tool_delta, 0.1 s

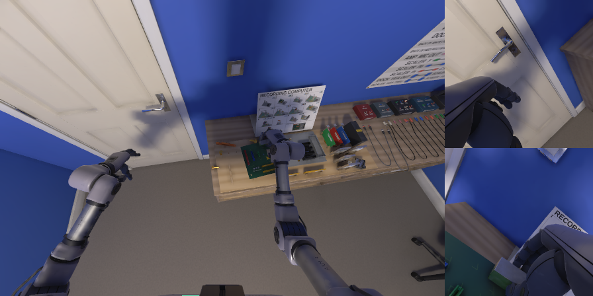R 246 749 376, -5 98 18, -27 -19 95, 18, tips 15 30 124, 22 62 125, 5 63 124, -12 63 121, -31 59 109. L -425 679 212, 0 100 0, 0 0 -100, 96, tips 15 12 123, 26 -105 124, 5 -106 125, -16 -106 122, -40 -102 103. Base. Head 0 66. Camera 926, 0 91 41, 100 0 0

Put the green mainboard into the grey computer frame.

R499500499501500500485t506541479i498478491m500490496r500497499l500500500 L501500500500500500500 B509440524
